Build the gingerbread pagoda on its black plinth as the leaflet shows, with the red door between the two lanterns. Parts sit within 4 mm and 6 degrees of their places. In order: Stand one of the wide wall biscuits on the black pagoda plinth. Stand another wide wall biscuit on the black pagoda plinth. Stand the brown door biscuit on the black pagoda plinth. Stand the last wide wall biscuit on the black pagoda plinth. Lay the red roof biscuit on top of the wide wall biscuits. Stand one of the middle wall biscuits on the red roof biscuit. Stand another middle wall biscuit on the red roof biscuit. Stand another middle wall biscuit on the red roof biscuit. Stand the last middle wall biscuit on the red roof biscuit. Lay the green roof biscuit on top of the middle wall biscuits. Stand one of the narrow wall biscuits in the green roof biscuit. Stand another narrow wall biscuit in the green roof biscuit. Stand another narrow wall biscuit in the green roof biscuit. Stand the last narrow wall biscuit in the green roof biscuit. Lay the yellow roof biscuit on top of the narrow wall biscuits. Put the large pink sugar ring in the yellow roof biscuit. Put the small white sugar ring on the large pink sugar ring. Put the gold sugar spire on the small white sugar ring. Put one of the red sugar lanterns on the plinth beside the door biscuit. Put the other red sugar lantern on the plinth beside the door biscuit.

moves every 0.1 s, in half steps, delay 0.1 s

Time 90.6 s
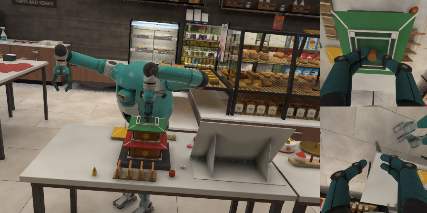C519 R361612643500600501594500533031t500476645i512523646m488524646e345572713 L499611548501600503499503400018t500517645i512481646m488483647e561567585

Li500496500
hold
Lm500499500
hold
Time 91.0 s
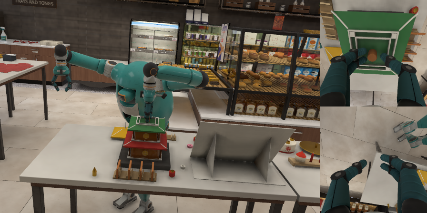C519 R361612643500600501594500533031t500476645i512523646m488524646e345572713 L499611548501600503499503400031t500525645i512476646m488476647e561567585

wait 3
L500496500
L500490500
L500478500
L500464500
L498456482500512500500t500499500m500501500
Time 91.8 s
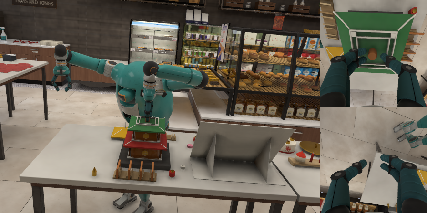C519 R361612643500600501594500533031t500476645i512523646m488524646e345572713 L499608548501600503499503400031t500525645i512476646m488476647e560567584

L497458450500534500500t500493498i500505499m500505499
L493474416500552500500t500497500i500503500m500503500
L490492390498564500500t500495499i500504499m500504499e434500463
L491516378498572500500t500488496i500510497m500510497e426502464
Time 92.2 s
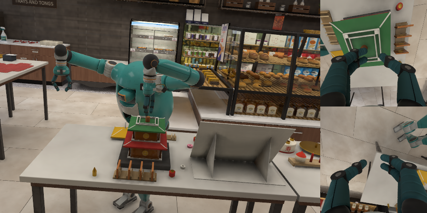C519 R361612643500600501594500533031t500476645i512523646m488524646e345572713 L498601535501600503471503404024t500520645i512479646m488479646e549567578

L493542378496578500500t500499500i500501500m500502500e426512466
L494570392496580502500t500493498i500506499m500506499e434526469
L497594412496580502500t500507503i500496502m500496502e449536473
L499612434496578500500t500505502e468546479
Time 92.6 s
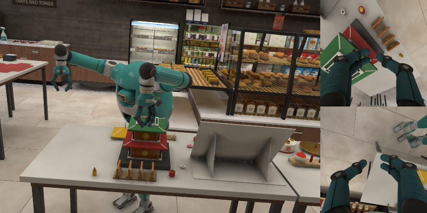C519 R361612643500600501594500533031t500476645i512523646m488524646e345572713 L497609514501600502428503430014t500515643i512484645m488484645e537569572

L499624456496576502500
L501622474496570502500
L502604486496562502500
L503572494498542500500
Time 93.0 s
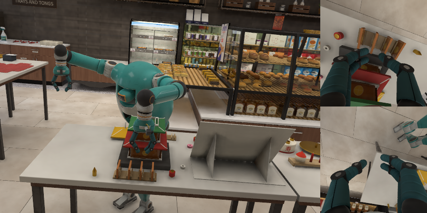C519 R361612643500600501594500533031t500476645i512523646m488524646e345572713 L498637503501600500401501485022t500520645i512481646m488481647e533582568

L502532498498518500500
hold
L500500500500500500500
hold
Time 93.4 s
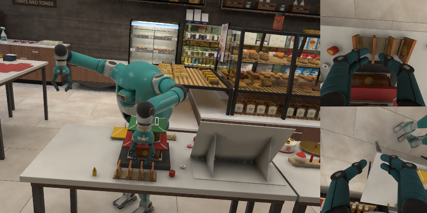C519 R361612643500600501594500533031t500476645i512523646m488524646e345572713 L498643502501600499400501499022t500520645i512481646m488481647e533584568

hold
L502520502t500495500i500504500m500505500
L502538502
L500540502i500505500m500505500
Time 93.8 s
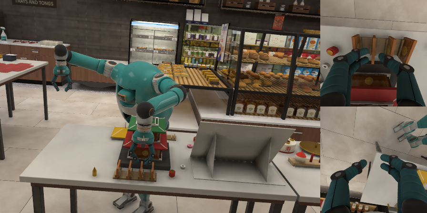C519 R361612643500600501594500533031t500476645i512523646m488524646e345572713 L498645502501600500400501499021t500520645i512481646m488482647e533584568

L498532500t500495500i500505500m500505500
L500522500t500496500i500505500m500505500
L500516500t500495500i500505500m500505500
L500508500t500495500i500505500m500505500
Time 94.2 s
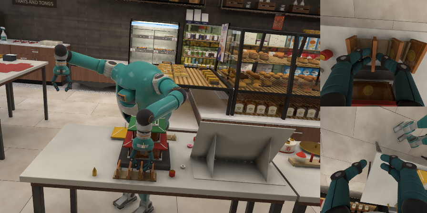C519 R361612643500600501594500533031t500476645i512523646m488524646e345572713 L498653502501600500400501499008t500513645i512488647m488488647e533587568

L500504500t500501500i500505500m500501500
Lt500498499i500502499m500503499
L500504500t500493496i500504497m500506497
Lt500487494i500507496m500509496
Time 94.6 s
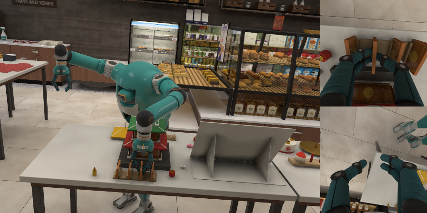C519 R361612643500600501594500533031t500476645i512523646m488524646e345572713 L498653502501600500400501499005t500513646i512490647m488490647e533588568

L498500500t500486494i500508496m500509496
L500492500i500508497m500509496
L500482500t500488495
L500464500
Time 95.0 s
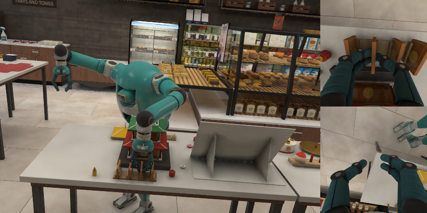C519 R361612643500600501594500533031t500476645i512523646m488524646e345572713 L498653502501600500400501499003t500510645i512490646m488491646e533587568

L500452500m500510496
L502464500
hold
hold
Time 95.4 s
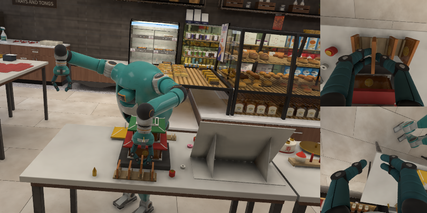C519 R361612643500600501594500533031t500476645i512523646m488524646e345572713 L498645503501600500400501499003t500510645i512490646m488491646e534584568

hold
L496464500
L494426503
L489398509498502500500
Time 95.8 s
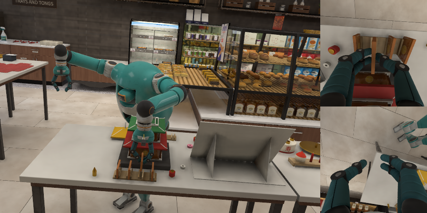C519 R361612643500600501594500533031t500476645i512523646m488524646e345572713 L498640502501600500400501499003t500510645i512490646m488491646e533583568

L484388518498502498500
L471386531498500498500
L458394543498500498500
L448408560496502498500e499456510
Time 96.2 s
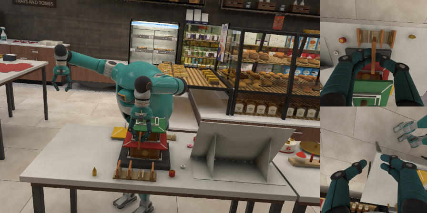C519 R361612643500600501594500533031t500476645i512523646m488524646e345572713 L491613509501600497400501499003t500510645i512490646m488491646e532572570

L444426576496502498500
L456442593
L475458605498500500500
L504478614498500500500
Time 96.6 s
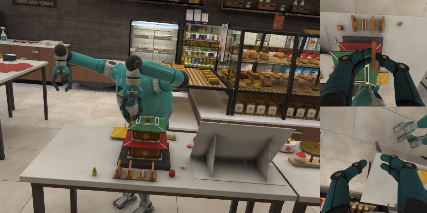C519 R361612643500600501594500533031t500476645i512523646m488524646e345572713 L481600528502600494400502500003t500510645i512490646m488491646e537566573

L526496614498500500500
L532512591
L527520563
L516516533
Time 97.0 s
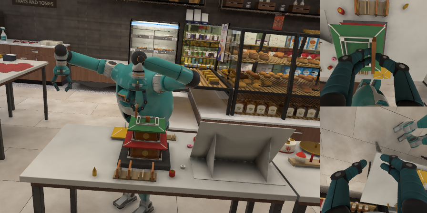C519 R362612643500600501594500533031t500476645i512523646m488524646e345572713 L487601548502600492400502500003t500510645i512490646m488491646e551566579

hold
L500502500
hold
L500502500
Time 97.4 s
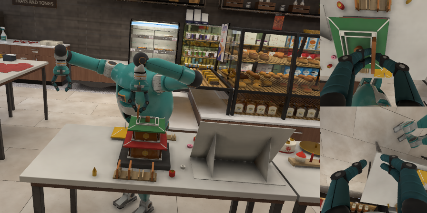C519 R361612643500600501594500533031t500476645i512523646m488524646e345572713 L487602549502600493400502500003t500510645i512490646m488491646e552566579

L502506502500500496500
L502512502497502494500
L502512502
L502512500
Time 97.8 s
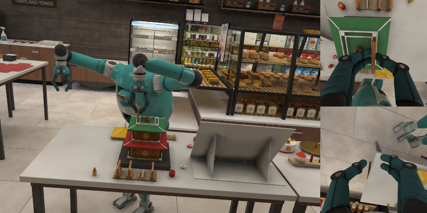C519 R361612643500600501594500533031t500476645i512523646m488524646e345572713 L488603549504600492400504501003t500510645i512490646m488491646e552566579

L500510500
L500508500
L500506500
L500504502
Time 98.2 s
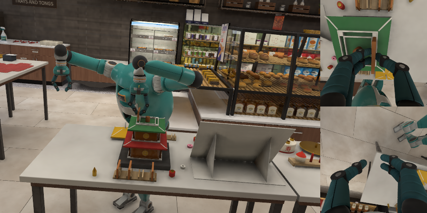C519 R361612643500600501594500533031t500476645i512523646m488524646e345572713 L488606549504600492400504501003t500510645i512490646m488491646e553567579

L500504504
L501504506
L500508500508500499500
L499510494516500500500
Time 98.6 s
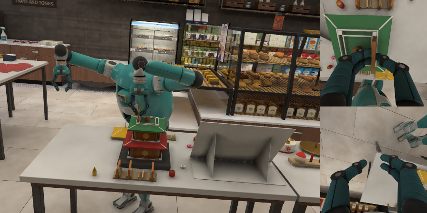C519 R361612643500600501594500533031t500476645i512523646m488524646e345572713 L488607550504600494400504501003t500510645i512490646m488491646e553567579

L499508494
L500504498504500500500
hold
hold
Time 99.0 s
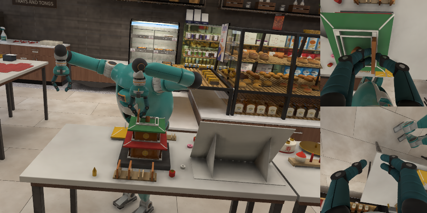C519 R361612643500600501594500533031t500476645i512523646m488524646e345572713 L488608550504600499400504501003t500510645i512490646m488491646e552568579

Lt500492497i500507498m500508497
L500502500t500497499i500502499m500503499
Lt500501500i500499500m500499500
L500500500t500502500i500498500m500498500
L500494500t500503500i500497500m500497500
L500484500t500504500i500496500m500496500
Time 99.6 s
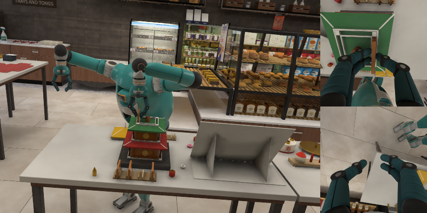C519 R361612643500600501594500533031t500476645i512523646m488524646e345572713 L488607550504600499400504501008t500513645i512488646m488488647e552567579

L500464500t500507500i500493500m500492500
L501450494
L511452473m500495500
L523466447e492492499
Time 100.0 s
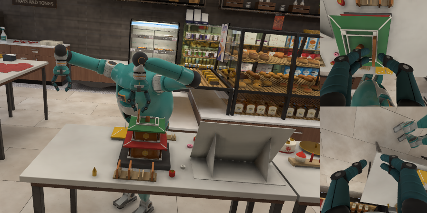C519 R361612643500600501594500533031t500476645i512523646m488524646e345572713 L489598547504600499400504501021t500519645i512482646m488481647e549566578

L534480422e490494497
L542498407
L544530405500498502500
L539560411
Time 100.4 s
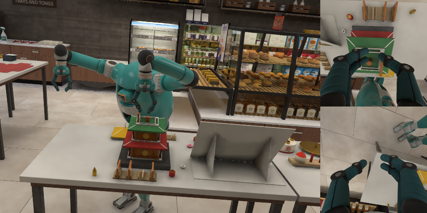C519 R361612643500600501594500533031t500476645i512523646m488524646e345572713 L496597531504600500400504501022t500520645i512481646m488481647e547565577

L534582422498500502500
L531594432498500502500
L528602441498498502500
L524604445
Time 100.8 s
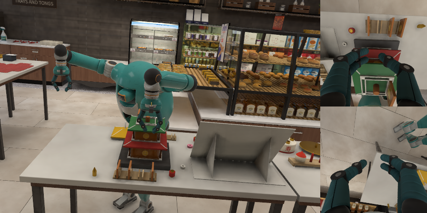C519 R361612643500600501594500533031t500476645i512523646m488524646e345572713 L505618514502600501400502500022t500520645i512481646m488481647e545573574

L523604449498498502500
L523602451
L518586464e485528490
L512566477e489520495
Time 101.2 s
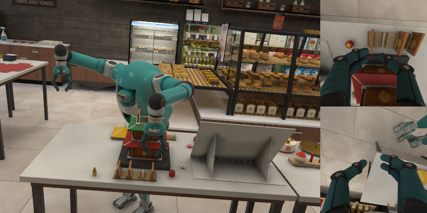C519 R361612643500600501594500533031t500476645i512523646m488524646e345572713 L510639504501600501400501499022t500520645i512481646m488481647e541580571

L505534487
hold
hold
hold
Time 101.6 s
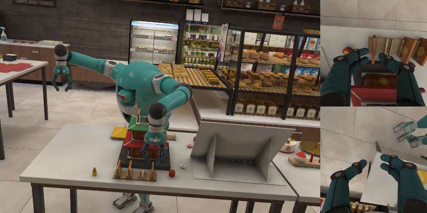C519 R361612643500600501594500533031t500476645i512523646m488524646e345572713 L510643502501600500400501499022t500520645i512481646m488481647e540582570

L500518502t500496500i500504500m500504500
L500538502m500505500
L500540500t500496500i500505500m500505500
L500530500t500496500i500505500m500505500
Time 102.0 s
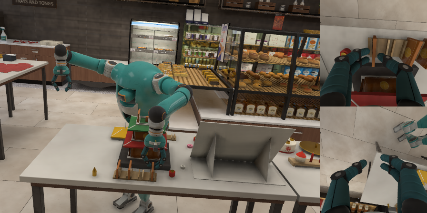C519 R361612643500600501594500533031t500476645i512523646m488524646e345572713 L511649502501600500400501499015t500516645i512484646m488485647e541584570

L500522500t500496500i500505500m500505500
L500516500t500496500i500505500m500505500
Lt500496500i500505500m500506500
L500504500t500496500i500505500m500506500
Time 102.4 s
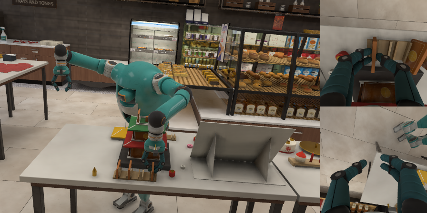C519 R361612643500600501594500533031t500476645i512523646m488524646e345572713 L511653502501600500400501499007t500513645i512489647m488489647e540585570

Lt500499500i500501500m500501500
Lt500495497i500503498m500504497
Lt500490495i500507497m500508496
Lt500487494i500509496m500510495
L498492500
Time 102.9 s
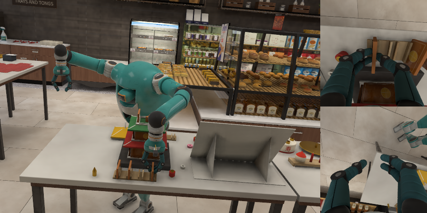C519 R361612643500600501594500533031t500476645i512523646m488524646e345572713 L511653502501600500400501499004t500511645i512491646m488491647e541585570

L500482500i500509496
L500464500
L500452500
L500464500
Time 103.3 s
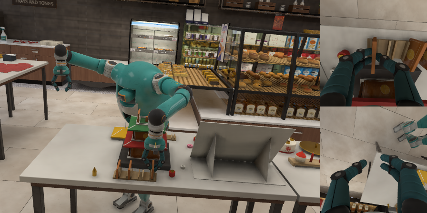C519 R361612643500600501594500533031t500476645i512523646m488524646e345572713 L511649503501600500400501499003t500511645i512491646m488491646e541584570

L502488500
hold
hold
L498466502498526500500
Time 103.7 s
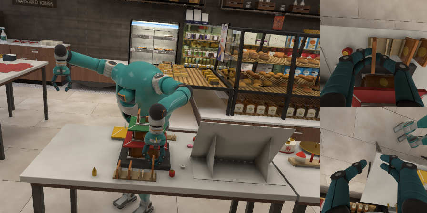C519 R361612643500600501594500533031t500476645i512523646m488524646e345572713 L511645502501600500400501499003t500511645i512491646m488491646e541582570

L497430506498550500500
L494404515496564500500
L489394527496570500500
L488394539496574502500
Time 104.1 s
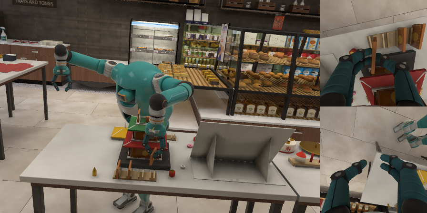C519 R361612643500600501594500533031t500476645i512523646m488524646e345572713 L509629505500600497407501537003t500511645i512491646m488491646e544576573

L485404552498574502500
L483416562498574502500
L481424570498574502500
L477436585500576502500e533472527
